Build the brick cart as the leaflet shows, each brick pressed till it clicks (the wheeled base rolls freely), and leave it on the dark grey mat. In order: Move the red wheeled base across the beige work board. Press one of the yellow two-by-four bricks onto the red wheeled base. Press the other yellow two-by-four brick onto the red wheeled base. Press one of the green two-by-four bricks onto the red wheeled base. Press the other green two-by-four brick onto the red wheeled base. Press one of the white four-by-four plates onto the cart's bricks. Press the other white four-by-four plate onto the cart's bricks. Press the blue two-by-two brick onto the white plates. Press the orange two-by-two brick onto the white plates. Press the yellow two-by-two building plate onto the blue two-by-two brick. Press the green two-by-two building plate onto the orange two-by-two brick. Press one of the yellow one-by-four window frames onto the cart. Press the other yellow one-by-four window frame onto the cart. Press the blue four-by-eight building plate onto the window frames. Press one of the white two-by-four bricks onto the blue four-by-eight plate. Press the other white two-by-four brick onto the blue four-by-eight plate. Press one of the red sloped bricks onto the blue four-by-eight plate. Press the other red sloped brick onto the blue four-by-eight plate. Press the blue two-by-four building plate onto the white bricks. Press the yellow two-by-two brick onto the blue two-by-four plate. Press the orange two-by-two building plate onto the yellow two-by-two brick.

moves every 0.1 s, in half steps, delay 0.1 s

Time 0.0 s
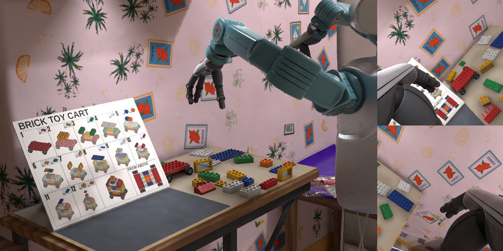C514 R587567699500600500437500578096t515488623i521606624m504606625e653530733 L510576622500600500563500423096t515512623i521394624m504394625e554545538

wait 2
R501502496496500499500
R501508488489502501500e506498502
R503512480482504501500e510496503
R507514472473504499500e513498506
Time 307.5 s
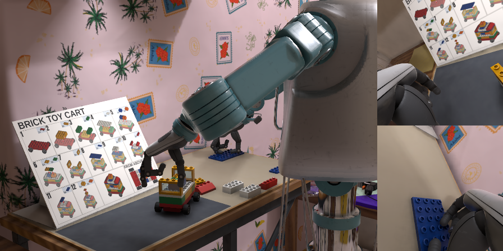C514 R529646728500600501400500498015t517525607i517567608m506544570e611555726 L480615569500600500600500494050t515498624i515409625m506456574e510555494

hold
Rm500500497
hold
hold
R496480492m500501497
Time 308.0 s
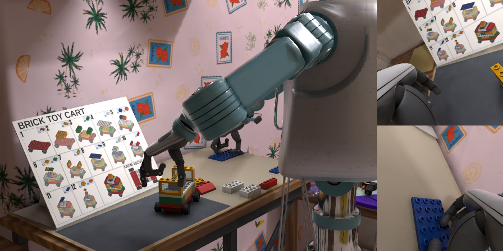C514 R529646728500600501400500498015t517525607i517567608m506544566e611555726 L480615569500600500600500494050t515498624i515409625m506456574e510555494

R490454480
R477440454499504502500
R468442431500506500500
R459444417500506500500
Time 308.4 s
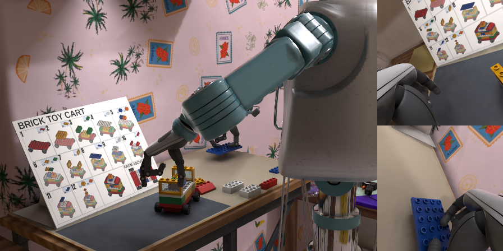C514 R526637721500600500400500499015t517525607i517567608m506545563e612553727 L480615569500600500600500494050t515498624i515409625m506456574e510555494

R455444411500504500500e474508497
R456446410500504500500e465510496
R458448411500504500500e459516493
R462452419500504500500e456518491
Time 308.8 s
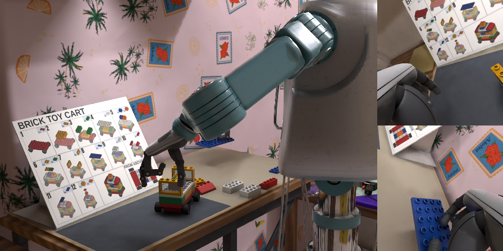C514 R517625703500600501400500503015t517525607i517567608m506545563e608554726 L480615569500600500600500494050t515498624i515409625m506456574e510554494

R464456429500504500500e455518490
R471464439e457514489
R477472451499502502500
R488484473
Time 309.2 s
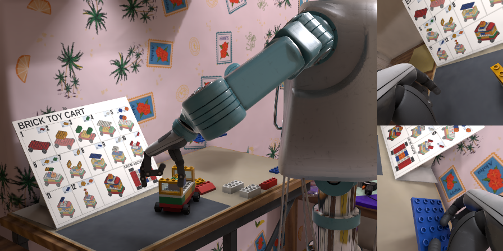C514 R510617689500600501400500505015t517525607i517567608m506545563e598558724 L480615569500600500600500494050t515498624i515409625m506456574e510554495

hold
R500500500
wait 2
B498503496
B493512486
